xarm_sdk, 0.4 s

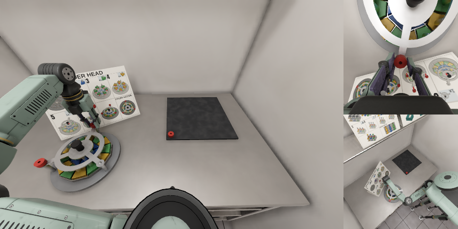R 624 372 100, 0 0 -100, -16 99 0, 30. Base. Camera 239 -2 509, 73 -2 -68, -2 -100 0
arm.set_servo_cartesian([624.2, 371.8, 100.0, -179.9, 0.2, -170.5])
arm.set_gripper_position(210)
base.move(0.0, 0.0, 0.0)

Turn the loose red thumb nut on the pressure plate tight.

arm.set_servo_cartesian([623.2, 371.9, 101.0, -180.4, 0.0, -218.1])
arm.set_gripper_position(0)
base.move(0.0, 0.1, 0.0)
